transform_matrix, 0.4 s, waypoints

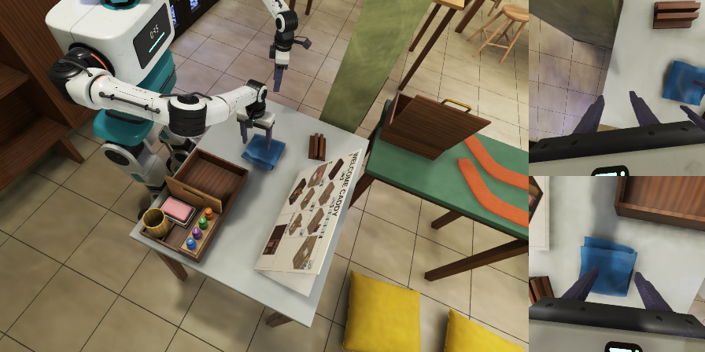R 489 -15 52, 10 -2 -99, -99 13 -10, 85. L 500 240 149, 0 0 -100, 22 -98 0, 60. Base. Camera 599 -685 935, -4 52 -86, 96 24 10
right matrix: -0.135 -0.986 0.100 0.489 -0.991 0.134 -0.017 -0.015 0.004 -0.101 -0.995 0.052; gripper: 0.085
left matrix: 0.975 0.220 0.001 0.500 0.220 -0.975 0.000 0.240 0.001 0.000 -1.000 0.149; gripper: 0.060
base: 0.000 0.000 0.000

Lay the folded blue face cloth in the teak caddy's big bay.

right matrix: -0.135 -0.986 0.102 0.489 -0.991 0.134 -0.017 -0.014 0.003 -0.103 -0.995 0.020
left matrix: 0.976 0.220 0.001 0.500 0.220 -0.976 0.000 0.240 0.001 0.001 -1.000 0.149
